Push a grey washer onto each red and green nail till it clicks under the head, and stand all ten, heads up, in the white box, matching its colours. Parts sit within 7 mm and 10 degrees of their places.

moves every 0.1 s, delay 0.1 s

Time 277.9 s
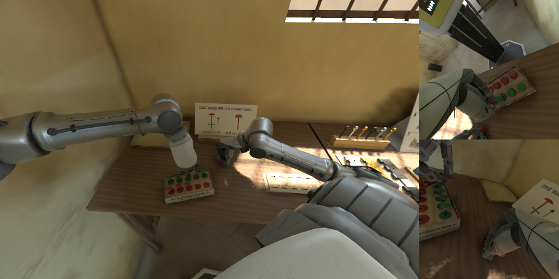C543 R512633358485597482423500564000t519545622i519557623m507548570r489546561e615602308 L480610334507591541462464585003t517462634i525441635m507444635r489453560e400542287 E466543

Rt500499500i500500499 L501497496507501503500t498488497
Ri500501500 L503495494512503506500t498488497
Rt500499500 L505493492517504509500t498488496
R500495499t500498500i500502500 L506493490519504510500t498488496
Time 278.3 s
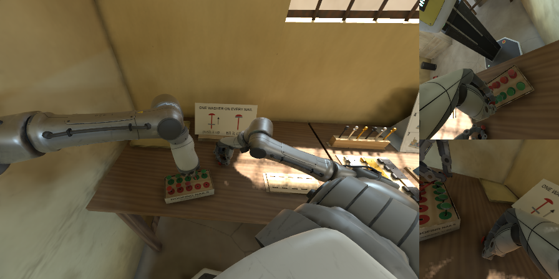C543 R512633358485597482423500564000t519545622i519558623m507548570r489546561e615602307 L481609334504587550465455582003t517462634i525441635m507444635r489453560e400540287 E466543

R501488499t500497500i500503500 L506494489520504510500t498488496
R507477501501497499500t499493500i499506500m500500502r500499502 L505496489520504510500t498489496
R516467504502492499500t499493500i499507501m500501504r500499505 L505498489520504511500t498489496
R530464509503486498500t499494500m500499508r500498507e522457506 L506502489520504511500t498489496
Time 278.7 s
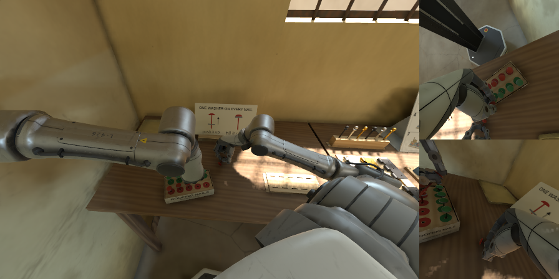C543 R514629359485597482422500563000t518541622i519561623m507548570r489546562e616598309 L483606331496569572478429567003t517462634i525441635m507444635r489453560e403533287 E466543

R543466513504480498500m500499507r500498507e523454500 L507505488520504510500t498488496
R549474516505477498500m500498504r500499505e520462495 L506506488520505510500t498488496
R549484516505476498500m500500502 L505508488519505510500t498488496
R540493512504480498500m500500502 L505509489517504508500t498489496
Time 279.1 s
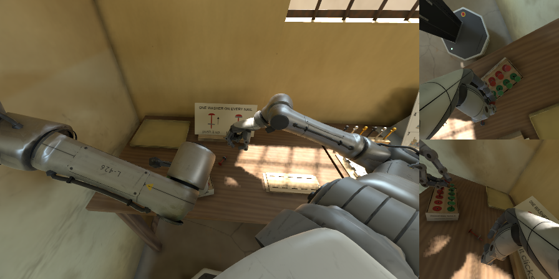C543 R530615364492599485409499541005t517536622i519566624m507547578r489543570e625580309 L485607328492544589495410544003t517462634i525441635m507444635r489453560e410533291 E466543

R528497508503486498500r500500501 L504508491513503506500t498489496
R516499504502492498500 L502507494508501504500t498489496
L500506497t497488496
L499504499t497488497
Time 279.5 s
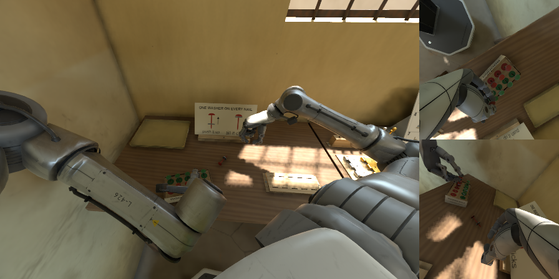C543 R543614369497599489402499520005t517536622i519566624m507547580r489544571e627576308 L487610325493525597505403526003t517462633i525441635m507444635r489453560e418537294 E466543

L499503499t497489497
L500502498t497488496
L500503498t497488496
L500504499t497488496
